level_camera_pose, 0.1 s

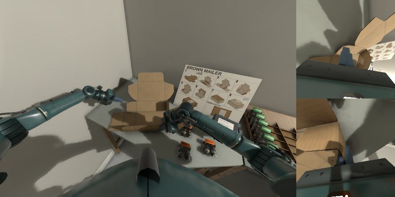R 77 524 307, -41 90 12, 3 14 -99, 3. L -189 476 494, 66 65 38, 69 -72 4, 0. Base. Head 0 43. Camera 561, 0 68 73, 100 0 0
R519631327459590512503514401003 L453619373566565538569428504000 B500500500 E500500

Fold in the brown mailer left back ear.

R519632327459591511503514401000 L458629381567565537569428503000
